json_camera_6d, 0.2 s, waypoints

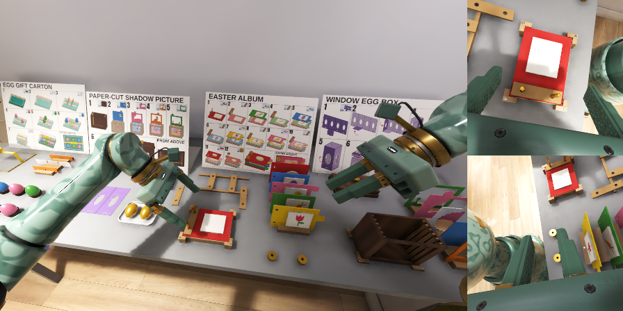R 199 66 342, -73 55 40, 11 -48 87, 28. L -122 131 475, 59 68 43, -13 61 -78, 100. Base. Head -22 39. Camera 507, 0 -78 -63
{"right": {"position": [0.199, 0.066, 0.342], "rotation": [-0.671, -0.683, -0.289, 0.114, -0.480, 0.870], "gripper": 0.028}, "left": {"position": [-0.122, 0.131, 0.475], "rotation": [0.795, -0.404, -0.454, -0.134, 0.612, -0.779], "gripper": 0.100}, "base": [0.000, 0.000, 0.000], "head": [-0.388, 0.680]}

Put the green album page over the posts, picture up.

{"right": {"position": [0.204, 0.068, 0.345], "rotation": [-0.681, -0.676, -0.281, 0.128, -0.488, 0.864], "gripper": 0.028}, "left": {"position": [-0.122, 0.131, 0.475], "rotation": [0.795, -0.404, -0.453, -0.133, 0.612, -0.780], "gripper": 0.100}, "base": [0.000, 0.000, 0.000], "head": [-0.387, 0.680]}
